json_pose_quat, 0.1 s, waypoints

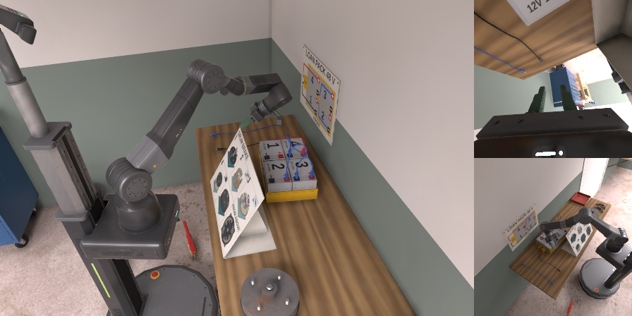R 418 473 199, -73 13 -67, -24 -97 7, 30. Base. Camera 525 -834 1013, -9 79 -61, 100 7 -6
{"arm": {"position": [0.418, 0.473, 0.199], "rotation": [0.016, -0.906, 0.123, 0.404], "gripper": 0.030}, "base": [0.000, 0.000, 0.000]}

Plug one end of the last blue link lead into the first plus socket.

{"arm": {"position": [0.375, 0.538, 0.159], "rotation": [0.005, -0.917, 0.077, 0.392]}, "base": [0.000, 0.001, 0.000]}
